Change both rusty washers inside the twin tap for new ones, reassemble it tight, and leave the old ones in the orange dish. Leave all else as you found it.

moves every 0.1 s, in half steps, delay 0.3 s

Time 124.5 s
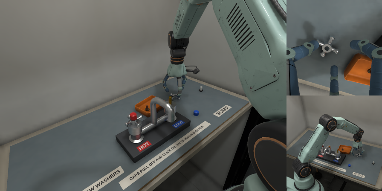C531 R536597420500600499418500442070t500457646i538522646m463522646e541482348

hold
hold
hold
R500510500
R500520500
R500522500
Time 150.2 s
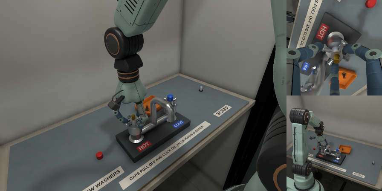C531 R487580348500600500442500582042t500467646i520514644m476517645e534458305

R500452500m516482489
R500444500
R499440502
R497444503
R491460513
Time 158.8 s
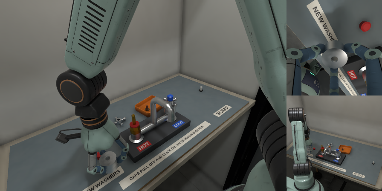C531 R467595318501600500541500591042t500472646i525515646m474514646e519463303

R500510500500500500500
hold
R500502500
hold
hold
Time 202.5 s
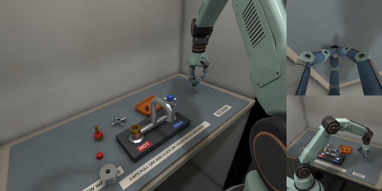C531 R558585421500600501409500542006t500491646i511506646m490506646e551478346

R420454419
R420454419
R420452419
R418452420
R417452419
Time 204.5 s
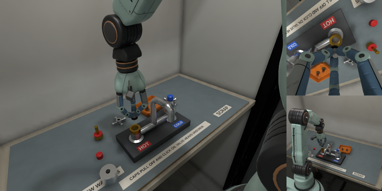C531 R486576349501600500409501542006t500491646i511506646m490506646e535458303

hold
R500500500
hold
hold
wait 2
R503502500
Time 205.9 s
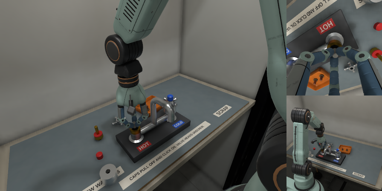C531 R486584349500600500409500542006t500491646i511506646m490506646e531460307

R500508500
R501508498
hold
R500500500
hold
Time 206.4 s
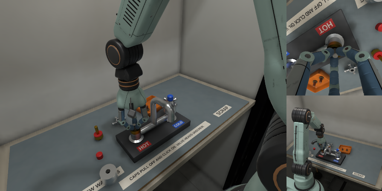C531 R486587349500600500409500542006t500491646i511506646m490506646e530460308

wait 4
R500498500t500509495i487493492m512494493
Rt500503499i495497498m505498498
R500498500t500499500i501500500m499500500
R500496500t500497500i503501500m497501500
R500484500t500495500i504502500m496502500
R500468500t500483500i514508500m486508500
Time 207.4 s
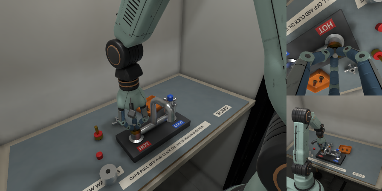C531 R486587349500600500409500542007t500490646i511507646m489506646e530460308

R500456500t500474500i521512500m480512500
R500448500t500479500i516510500
R500446500m490506500
R500446500i503502500
R499446502
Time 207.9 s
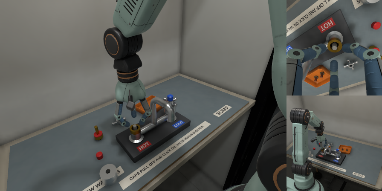C531 R486579349500600500409500542046t500468647i527515647m474515646e533459305

R494450500500494500500
R476472506500476500500
R456502512500458500500
R436532516500444500500
R426548519500432500500
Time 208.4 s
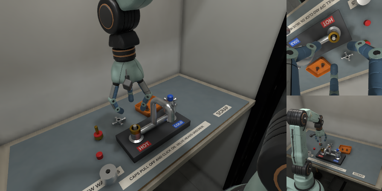C531 R485565349500600500407500538059t500462647i532519647m467519646e540456299

R415562522500420500500
R407570523500410500500
R404572523502406501500
R410566523500414503500
R430550517500434503500
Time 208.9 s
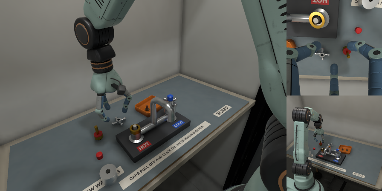C531 R466576354501600500403501476059t500462647i532519647m467519646e525462309

R457532511502458501500
R480516504502480501500
R493504502
hold
hold
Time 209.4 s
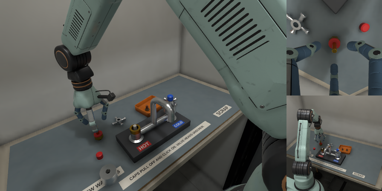C531 R447589359501600500435500424059t500462647i532519647m467519646e506476319

hold
R501516498t500505500i496497500m504498500
R501532498
R500546500t500505500i496498500m504498500
R503554500t500501500i499500500m501499500
R503550500t500509497i489494496m511494496
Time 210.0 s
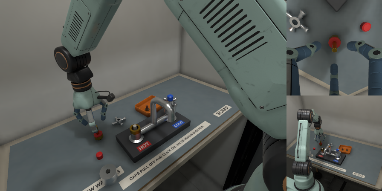C531 R447591359500600500435500424058t500463647i532518647m468518646e505477320

R501536498t500502500i498499500m502499500
R500518500t500508498i490494497m510494497
Rt500497502i504502502m497502502
R500500500t500497501
Rm495503502
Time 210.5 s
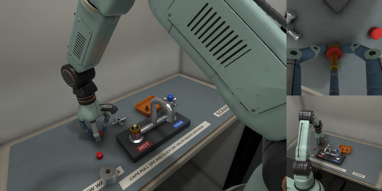C531 R448603359500600500435500424038t500472645i523513645m477514645e501482323

Rt500506501i496498501m504498501
Rt500512500i490494500m510494500
R501502498t500512500i489494500m511494500
Rt500504498i495497498m505497498
Rt500514492i482489489m519488488
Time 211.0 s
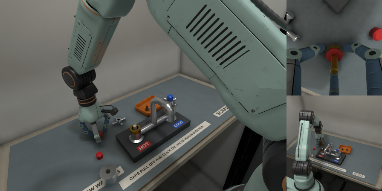C531 R447604359500600500435500424042t500471647i526515647m475515647e501482323

Rt500526484i468482476m532481475
R499498502t500525486i470484479m530482479
R500484500t500522489i473486483m526484483
R503468500500496500500t500521489m526483482
R517452496500482500500i473487483
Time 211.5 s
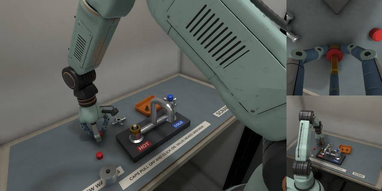C531 R448604358500600500435500424028t500478646i519510646m481511646e501482323

R535444490500466500500t500522488i471486481m528482480
R557444485500448500500t500525486i468485478m531480477
R572450483500432500500t500528483i465483474m534478473
R585448480500418500500t500529482i464482472m535477471
R593446477498408499500m535477470
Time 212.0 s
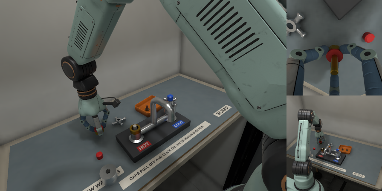C531 R451595357500600500445500416027t500479646i519510646m481512646e506476320

R589450476500414497500
R578458480501426498500
R565472485500436500500
R553488487498446499500
R532508493500466497500
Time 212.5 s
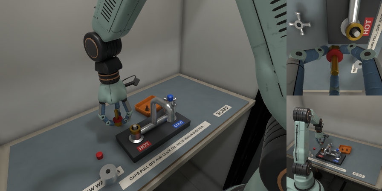C531 R474581352499600500517500401027t500479645i519510645m481512646e526462310

R514522496500486497500
R503520500t500528483i463483472m535476470
hold
R500500500500500500500
hold
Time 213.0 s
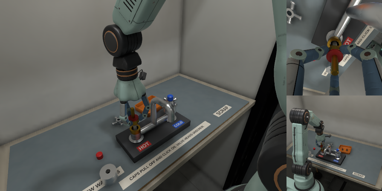C531 R486579349500600500555500416027t500479645i519510645m481512646e533458305

hold
hold
R502500501
R500502503
R500506503
R502508501
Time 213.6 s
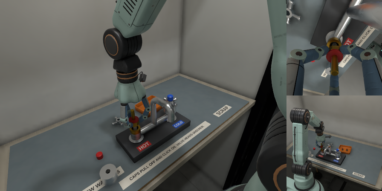C531 R486580349500600500555500416027t500479645i518510645m481511646e533459305

R500508500
R499508502
R499510502
R500510500
R500510500
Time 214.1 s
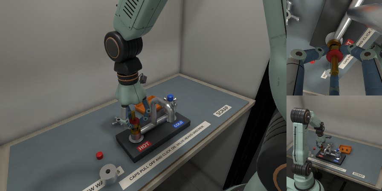C531 R486582349500600500555500416027t500479645i518510645m481511646e532459306

R500510500
R500508500
R500500500
hold
R500500500i464484472
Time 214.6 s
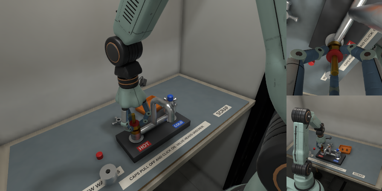C531 R486585349500600500555500416027t500479645i518510645m480511646e530460308

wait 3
R500500500500512500500
R500502500500526500500
R500502500500542500500
R500502500500560500500
R500504500500580500500
R500504500500596500500
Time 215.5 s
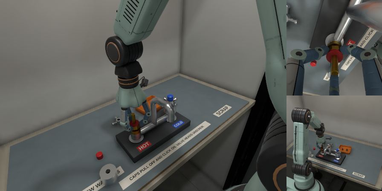C531 R486585349500600500547500412027t500479645i518510645m480511646e530460308

R498504499500604500500
R497504500501604498500
R499504502498604499500
R499504502500604500500
R497504503500606500500
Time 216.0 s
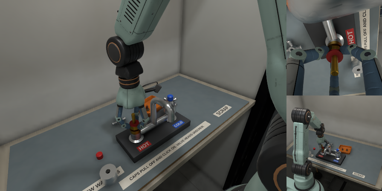C531 R486585349499600500473500404027t500479645i518510645m481511646e531460308

R497504503500606500500
R497504503500604500500t500527484i463485473m535475468
R497504503500604500500
R497504503500606500500
R499502504500604500500m535476470
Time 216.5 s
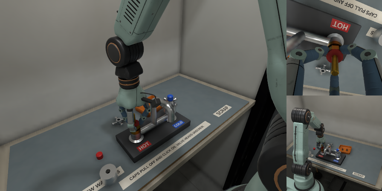C531 R486585349500600500405500469027t500480645i519510645m481512646e530460308

R499502504500604500500
R499502504499606502500
R500502506499604502500
R500502506500606500500
R500502506500606500500m536476468
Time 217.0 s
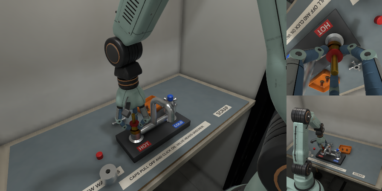C531 R486585348500600500422500562027t500479645i518510645m481511645e530460308

R500502506500604500500
R502502504500606500500
R502502504500604500500i464486474m535477470
R502500504500606500500
R503500503500606500500
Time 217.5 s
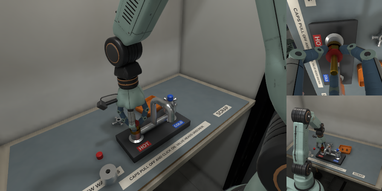C531 R486585349500600500508500600027t500478645i518510645m481510645e530460308

R503500503500606500500
R503500503501604498500
R502500501501604498500
R502500501500604500500
R502500501500604500500
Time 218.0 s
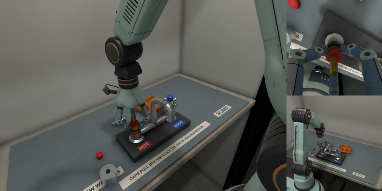C531 R486585349500600499588501548027t500478645i518510645m480510645e530460308

R502500501500598500500
R500500500501562498500
R500500500501520498500
hold
Rt499528484m537478469
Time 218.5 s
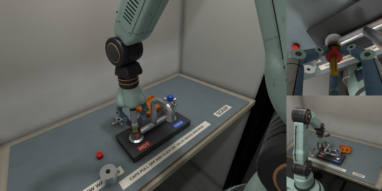C531 R486585349500600499590500456027t500479645i517511645m479510645e530460308

Rt499522489i473487483m530482479
R500502500500498500500t500508497i490495496m511493495
R500502500500496500500t500499500i501500500m499500500
R500502500500494500500t500497500i502501500m498501500
R500502500500486500500t500495500i504502500m497502500
R501500498500450500500t500493500i507504500m496503500
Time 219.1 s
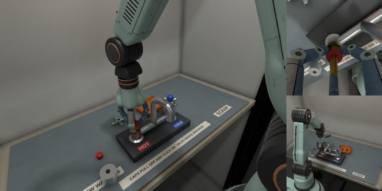C531 R486585349500600500586500449028t500478645i518511645m479511646e530460308

R501500498500414500500t500494501i507503501m496504501
R500498500500398500500t500497501m498503501
R498498499500396500500
R498498499500394500500
R500498500500394500500
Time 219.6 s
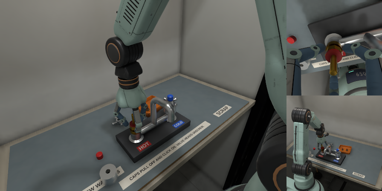C531 R486585349500600500600500492044t500470646i525515646m473514646e530460308

R500498500500398500500
R500498500500396500500
R500500500500396500500
R500500500500394500500
R501498498500396500500
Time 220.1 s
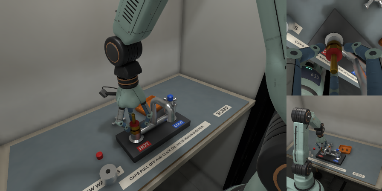C531 R486585349500600500562500579045t500470646i527515646m473516647e530460308

R501498498500394500500
R500500500500396500500
R500500500500396500500
R500500500500394500500
R500500500500394500500
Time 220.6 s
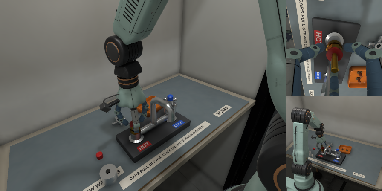C531 R486585349500600500468500595045t500470646i527515646m473516647e531460307

R500500500498396499500
R500500500498396499500
R500500500500396500500
R500500500502396501500
R500500500500396500500
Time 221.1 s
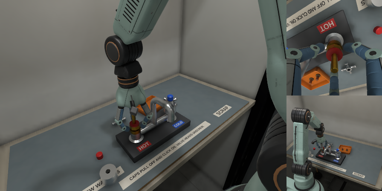C531 R486585349500600500403500525045t500470646i527515646m473516647e531460307

R500500500500394500500
R500500500500396500500
R500500500500402500500
R500500500500420500500
R500500500500444500500
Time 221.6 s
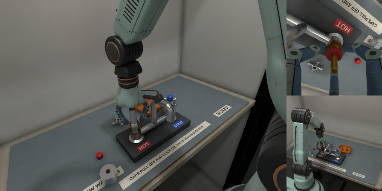C531 R486585349500600500426500433045t500470646i527515646m473516647e531460307

R500500500500472500500
hold
hold
R500500500500502500500t500506500i495497500m506497500
R500500500500504500500t500512500i490494500m511494500
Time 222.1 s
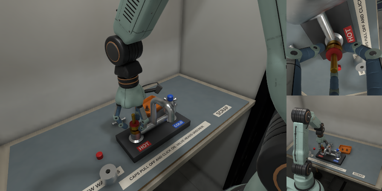C531 R486585349500600500471500404045t500470646i527515646m473516647e531460307

Rt500512500i490494500m511493500
R500500500500506500500t500502499i496498499m504497498
R500500500500528500500t500513492i483491490m519489488
R500502500500554500500t500525485i470483478m532481476
R500500500500580500500t500522488i474485482m528483481
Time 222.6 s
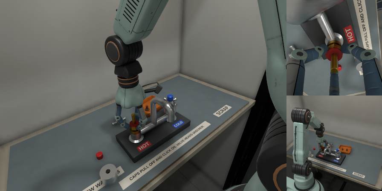C531 R486584349500600500469500405031t500477648i520511647m479512648e531460307

R500498500500596500500i474486483
R501498498500602500500t500522488i472485481m528482480
R501498498500602500500t500525486i469483478m531480477
R500498500500604500500t500522488i472485481m528482480
R500498500500602500500t500525486i469483478m532481477
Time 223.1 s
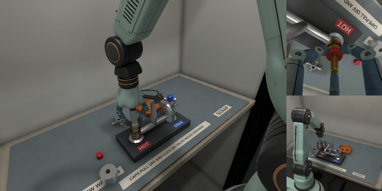C531 R486585349500600500417500444028t500478645i519510646m481512646e530460308

R500498500500604500500t500528484i466481474m535480473
R500498500500604500500t500529483i465480472m536479471
R500498500500604500500t500529482
R500498500500604500500
R498496499500604500500
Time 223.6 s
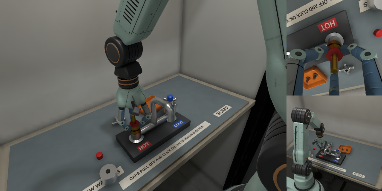C531 R486585349500600500407500537027t500479645i519510646m481511646e530460308

R498496499499604502500
R500498500499604502500
R500496500500604500500
R500496500500604500500
R500498500500606500500
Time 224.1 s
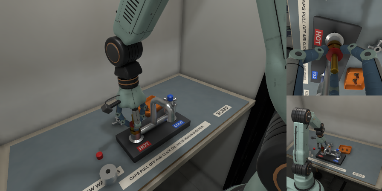C531 R486585349500600500479500598027t500479645i519510646m481511646e530460308

R500496500500604500500
R499496502500602500500
R499498502500604500500
R500496500500606500500
R500496500500604500500
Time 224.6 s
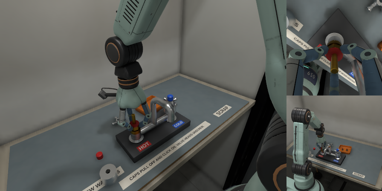C531 R486585349500600500569500572027t500479645i519510646m481511646e530460308

R500498500500602500500
R500498500500604500500t500529483i464481471
R502496501500596500500
R502496501500560500500
R500496500500522500500
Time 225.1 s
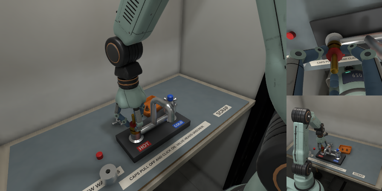C531 R486585349500600500598500482027t500479645i519510646m481511646e530460308

hold
Rt500524487i469483478m530482478
Rt500520490i474485483m526484483
hold
hold
R502494501
